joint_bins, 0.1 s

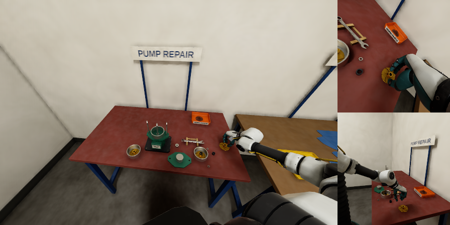R joints -30 73 90 52 -26 31, 360 -594 81, 0 0 -100, 97 -26 0, 22, tips 15 28 124, 24 66 125, 6 65 126, -10 40 66, -21 39 59. Torso joints 438. Base. Camera 64 -32 734, 73 -30 -61, -38 -92 0

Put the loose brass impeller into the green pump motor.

124 131 129 125 131 134 58 128 128 128 128 128 128 128 128 128 128 128 128 128 128 128 128 128 128 128
